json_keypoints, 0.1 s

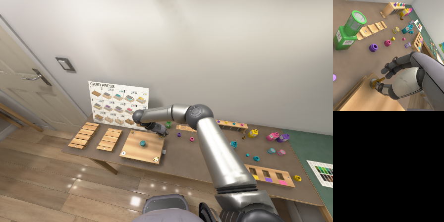R 472 -4 889, 0 0 -100, -18 -98 0, 18, tips 13 24 104, 20 55 105, 5 55 105, -8 34 55. Base. Head -5 49. Camera 129 -7 1492, 66 -6 -75, -9 -100 0
{"arm": {"points": [472.1, -4.0, 1009.4, 475.8, 14.4, 889.4, 469.0, -23.1, 889.5], "thumb": [12.6, 24.4, 104.2], "index": [19.9, 54.8, 105.1], "middle": [5.0, 55.3, 105.0], "ring": [-8.4, 33.6, 55.0]}, "base": [0.0, 0.0, 0.000], "head": [-0.088, 0.850]}

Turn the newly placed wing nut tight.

{"arm": {"points": [472.9, -2.3, 1009.7, 464.3, 11.7, 889.7, 480.3, -16.9, 889.7], "thumb": [12.6, 29.4, 103.2], "index": [19.9, 53.2, 105.1], "middle": [5.0, 53.3, 104.0], "ring": [-8.4, 33.6, 55.1]}, "base": [-0.1, 0.0, 0.000]}
